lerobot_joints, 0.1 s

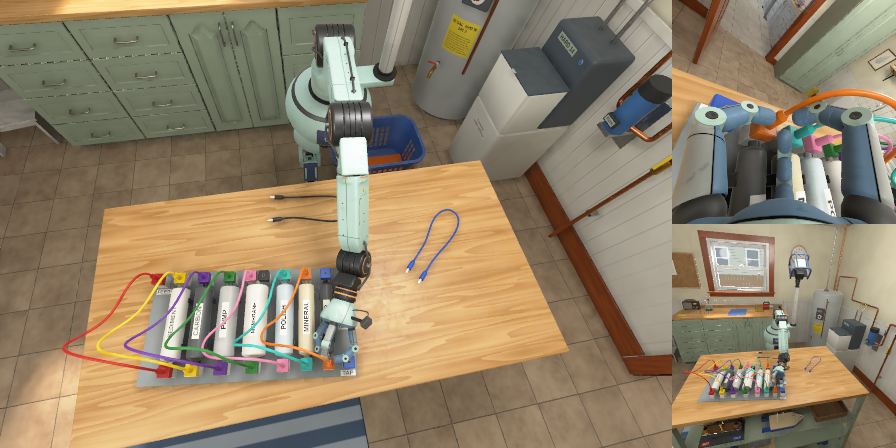R joints 6 70 59 -144 35 -131, 847 -171 88, 87 -43 -23, -37 -89 26, 21, tips 0 -19 133, 16 10 132, -16 10 133. Torso joints 304. Base. Camera 884 -197 937, -42 12 -90, 19 98 4
{"j1.pos": 5.5, "j2.pos": 69.6, "j3.pos": 58.9, "j4.pos": -144.0, "j5.pos": 35.5, "j6.pos": -130.9, "grip.pos": 15, "thumb_x.pos": 0.0, "thumb_y.pos": -18.9, "thumb_z.pos": 132.6, "index_x.pos": 15.6, "index_y.pos": 9.7, "index_z.pos": 132.2, "middle_x.pos": -16.0, "middle_y.pos": 10.0, "middle_z.pos": 132.6, "t1.pos": 304.0, "forward.pos": 0.0, "left.pos": 0.0, "turn_left.pos": 0.0}

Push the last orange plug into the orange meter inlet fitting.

{"j1.pos": 3.6, "j2.pos": 63.7, "j3.pos": 71.0, "j4.pos": -145.5, "j5.pos": 41.2, "j6.pos": -127.3, "grip.pos": 16, "thumb_x.pos": 0.0, "thumb_y.pos": -18.5, "thumb_z.pos": 132.2, "index_x.pos": 18.7, "index_y.pos": 9.4, "index_z.pos": 132.9, "middle_x.pos": -16.0, "middle_y.pos": 8.9, "middle_z.pos": 132.6, "t1.pos": 304.0, "forward.pos": 0.0, "left.pos": 0.0, "turn_left.pos": 0.0}
